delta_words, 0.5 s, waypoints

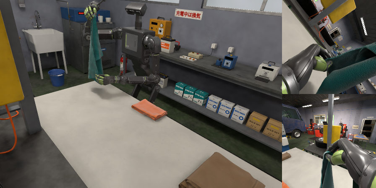R -339 145 1404, 35 66 -66, -51 -46 -73, 0, tips 16 45 122, 23 59 126, 4 58 127, -13 49 122, -27 51 109. L -314 576 1340, -94 -14 30, 31 1 95, 0, tips 16 -44 122, 22 -59 126, 3 -57 124, -12 -52 122, -27 -54 109. Base. Camera 1549, 4 47 88, 100 -8 0

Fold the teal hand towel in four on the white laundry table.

R right 0 tipaway 0t505535477i496472486m501485492l500501500 L right 1 away 1 tipaway 0t506464478i498526488m501510495r500500500l500501500 B500500500
